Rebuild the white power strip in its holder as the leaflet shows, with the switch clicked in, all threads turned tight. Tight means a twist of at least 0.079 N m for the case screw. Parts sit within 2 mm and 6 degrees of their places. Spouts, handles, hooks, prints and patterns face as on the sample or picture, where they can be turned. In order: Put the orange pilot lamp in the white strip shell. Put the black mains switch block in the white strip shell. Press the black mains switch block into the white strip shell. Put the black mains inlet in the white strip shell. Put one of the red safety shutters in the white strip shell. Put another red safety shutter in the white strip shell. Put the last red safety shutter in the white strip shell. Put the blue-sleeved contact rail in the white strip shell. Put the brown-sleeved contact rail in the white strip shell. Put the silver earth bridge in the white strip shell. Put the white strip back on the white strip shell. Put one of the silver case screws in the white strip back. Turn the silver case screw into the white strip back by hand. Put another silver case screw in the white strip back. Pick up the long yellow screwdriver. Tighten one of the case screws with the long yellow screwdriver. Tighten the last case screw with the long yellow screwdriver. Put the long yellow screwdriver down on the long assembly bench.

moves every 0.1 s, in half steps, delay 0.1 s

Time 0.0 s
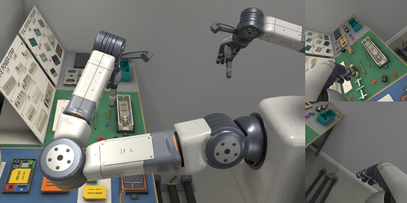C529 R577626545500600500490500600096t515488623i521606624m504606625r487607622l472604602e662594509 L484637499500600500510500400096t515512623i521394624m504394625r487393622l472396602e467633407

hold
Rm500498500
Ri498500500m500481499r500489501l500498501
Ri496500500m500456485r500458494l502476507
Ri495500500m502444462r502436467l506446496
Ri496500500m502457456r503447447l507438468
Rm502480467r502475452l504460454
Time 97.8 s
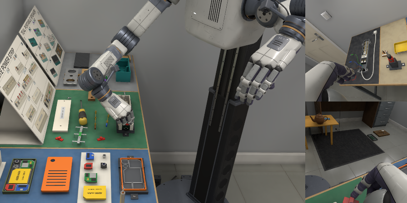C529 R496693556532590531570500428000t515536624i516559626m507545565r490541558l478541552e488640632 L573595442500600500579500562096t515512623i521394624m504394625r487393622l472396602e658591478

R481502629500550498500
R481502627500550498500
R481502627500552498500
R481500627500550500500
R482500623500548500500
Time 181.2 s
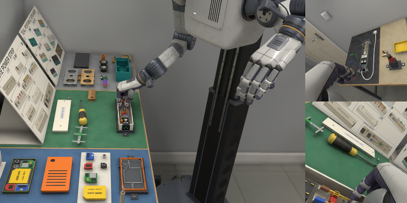C529 R490701591488599499401488502000t515541624i516553625m506545563r490543556l478542551e555646667 L573595442500600500579500562096t515512623i521394624m504394625r487393622l472396602e658591477

hold
hold
Rt502506498i501494498
Rt500502499i500498499
Rt500499500i500501500
Rt500497500i500503500
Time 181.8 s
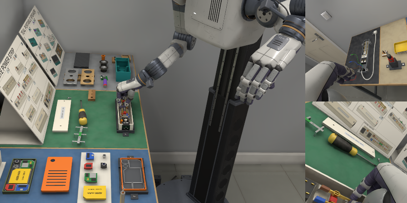C529 R490701591488599499401488502000t515541624i516553625m506545563r490543556l478542551e555646667 L573595442500600500579500562096t515512623i521394624m504394625r487393622l472396602e658591477

Rt500495500i499504500
hold
Ri499504500
Rt501496500i500504500
Rt501496501i499505501
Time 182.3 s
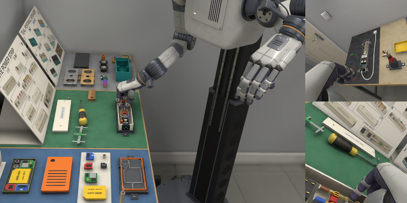C529 R490701591488599499401488502000t515538623i517555624m506545563r490543556l478542551e555646667 L573595442500600500579500562096t515512623i521394624m504394625r487393622l472396602e658591477

Rt501495501i499506501
hold
R500498500t501495502i499507502
R502496500t501494502
R502496500i499507502
R502496500i498507502
R500498500500498500500t500493501
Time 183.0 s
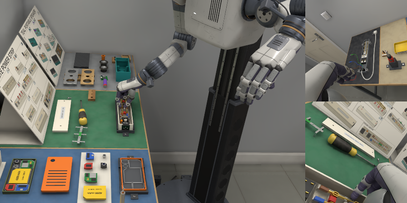C529 R490701591488599499401488502000t516537624i516557625m506545563r490543556l478542551e556646667 L573595442500600500579500562096t515512623i521394624m504394625r487393622l472396602e658591477

hold
R500500500t499493501i499506501
Rt499493502
Rt499492502
R500496500t498492502
R500488500
